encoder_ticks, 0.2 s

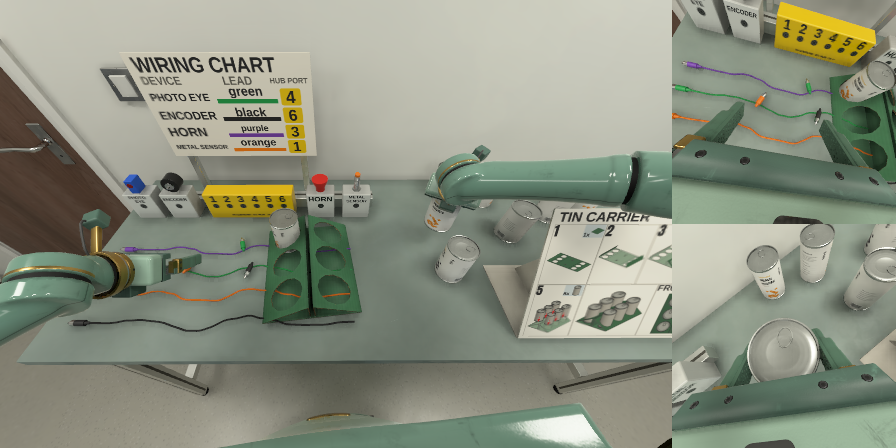R joints 93 50 -112 103 65 -87 -52, 563 -342 1018, 56 -37 -74, -55 -83 0, 74. L joints 13 69 -28 133 52 -73 -108, 436 312 1019, 67 -7 -74, -10 -100 0, 106. Torso joints 413. Base. Camera 121 -8 1448, 66 -6 -75, -10 -100 0
3110,2617,778,3218,2790,1064,1458,74,2197,2838,1733,3566,2638,1212,821,106,413,0,0,2048

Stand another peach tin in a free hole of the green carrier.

3121,2602,764,3275,2759,1089,1430,64,2196,2840,1734,3568,2637,1212,822,106,413,0,0,2048
